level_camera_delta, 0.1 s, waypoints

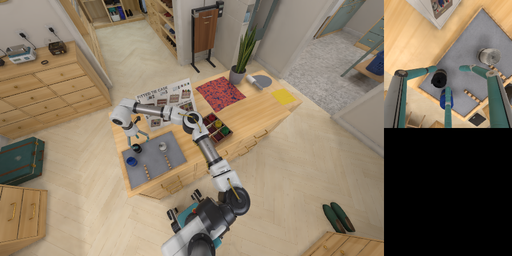R -351 816 387, 1 100 0, 60 -1 -80, 68, tips 0 -40 200, 35 20 199, -35 20 200. Camera 925, 0 85 52, 100 0 0

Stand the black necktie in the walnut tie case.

R460507482502500501501t500500500i499500501m500500500
